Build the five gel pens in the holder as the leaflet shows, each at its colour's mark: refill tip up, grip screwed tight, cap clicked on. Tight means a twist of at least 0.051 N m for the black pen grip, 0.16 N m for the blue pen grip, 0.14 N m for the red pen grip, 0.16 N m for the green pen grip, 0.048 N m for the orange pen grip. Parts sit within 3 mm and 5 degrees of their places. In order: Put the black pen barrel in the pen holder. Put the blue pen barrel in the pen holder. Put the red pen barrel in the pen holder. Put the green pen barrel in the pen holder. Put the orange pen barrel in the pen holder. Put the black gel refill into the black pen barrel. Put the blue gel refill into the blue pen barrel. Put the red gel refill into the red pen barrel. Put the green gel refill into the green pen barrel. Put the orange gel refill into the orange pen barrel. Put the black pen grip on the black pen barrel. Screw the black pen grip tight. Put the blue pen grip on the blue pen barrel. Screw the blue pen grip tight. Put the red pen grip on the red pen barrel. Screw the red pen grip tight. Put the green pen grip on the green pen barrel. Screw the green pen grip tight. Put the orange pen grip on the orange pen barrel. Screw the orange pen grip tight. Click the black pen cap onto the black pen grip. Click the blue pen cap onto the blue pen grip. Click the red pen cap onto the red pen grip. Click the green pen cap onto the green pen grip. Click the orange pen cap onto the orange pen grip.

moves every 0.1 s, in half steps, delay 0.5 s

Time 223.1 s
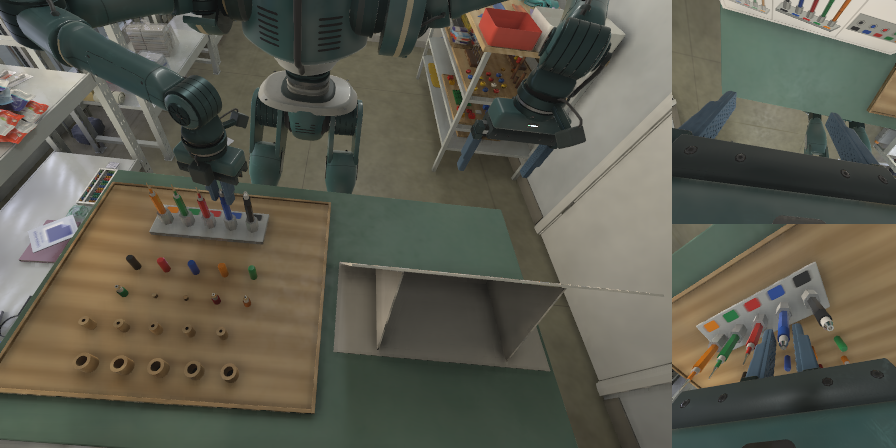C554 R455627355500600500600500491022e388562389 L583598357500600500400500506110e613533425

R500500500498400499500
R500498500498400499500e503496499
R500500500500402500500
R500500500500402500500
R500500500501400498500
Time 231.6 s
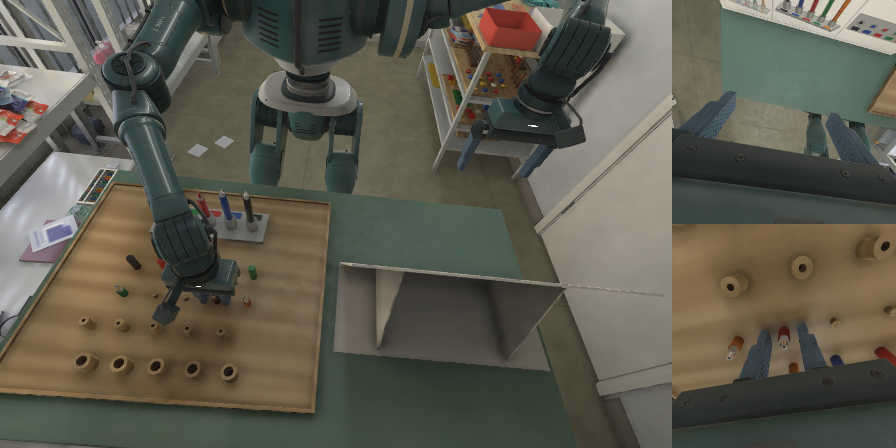C554 R457652311500600500400500505032e423581377 L583598357500600500400500506110e613533425

hold
hold
R500498500
R500482500
R500464500
R500436500
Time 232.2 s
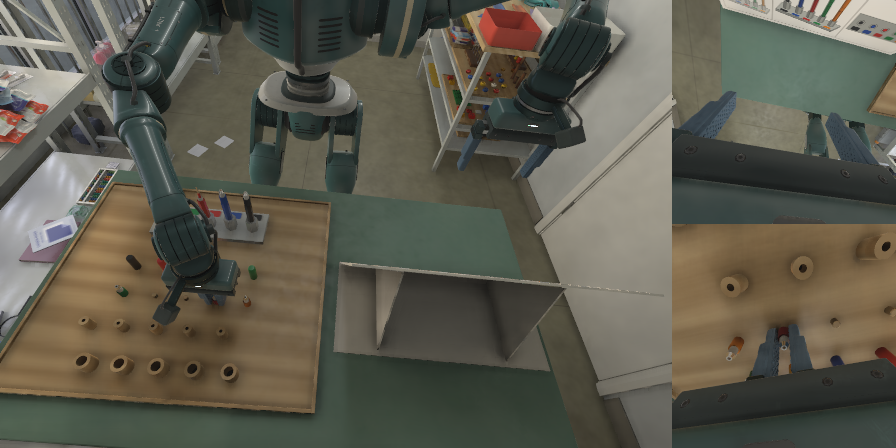C554 R457652311500600500400500505013e423581377 L583598357500600500400500506110e613533425

R499416502
R499402502
R499398508
R492402529
R485418555e433446519
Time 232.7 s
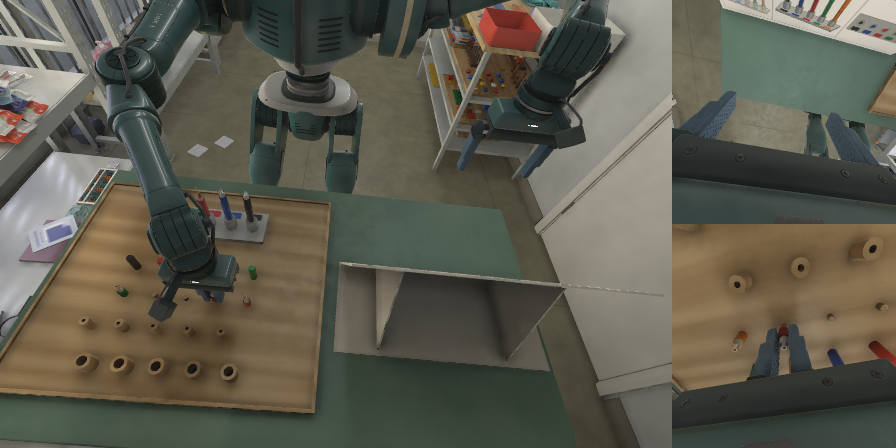C554 R456641311500600499400500505013e421576376 L583598357500600500400500506110e613533425

R476448579e413462530
R473478597
R470496603
R470504605
R471506601
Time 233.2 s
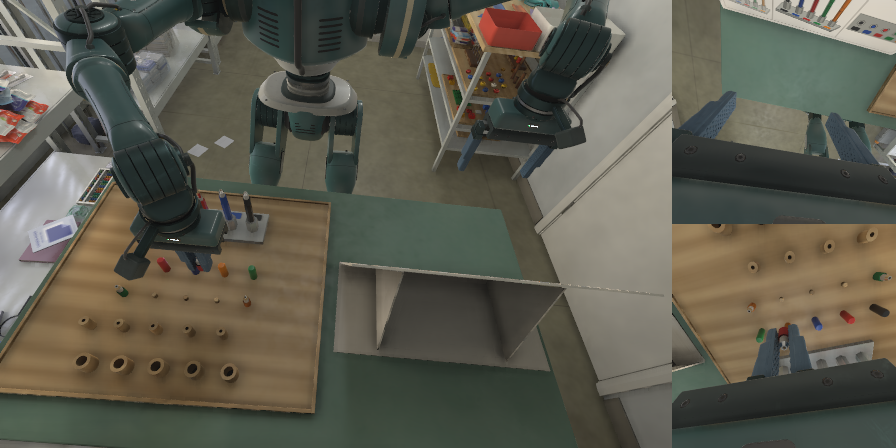C554 R455618317500600499400500505013e410562378 L583598357500600500400500506110e613533425

R475506592
R480506570
R486504546
R494504524
hold
